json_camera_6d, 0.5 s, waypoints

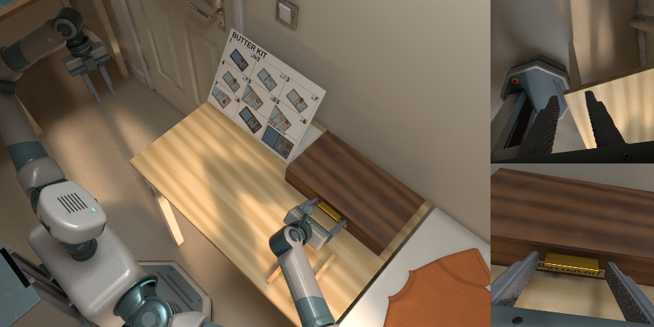R 259 154 1302, 59 -21 78, 71 59 -38, 100. L -462 -224 1373, 17 68 71, 82 -50 28, 40. Base. Camera 1259, -2 -52 -85
{"right": {"position": [0.259, 0.154, 1.302], "rotation": [0.387, -0.777, -0.496, 0.711, 0.594, -0.376], "gripper": 0.100}, "left": {"position": [-0.462, -0.224, 1.373], "rotation": [-0.553, -0.534, 0.640, 0.816, -0.504, 0.285], "gripper": 0.040}, "base": [0.000, 0.000, 0.000]}

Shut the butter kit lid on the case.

{"right": {"position": [0.225, 0.152, 1.233], "rotation": [0.509, -0.803, -0.310, 0.710, 0.595, -0.376], "gripper": 0.100}, "left": {"position": [-0.462, -0.224, 1.373], "rotation": [-0.557, -0.532, 0.638, 0.813, -0.507, 0.286], "gripper": 0.040}, "base": [0.000, 0.000, 0.000]}
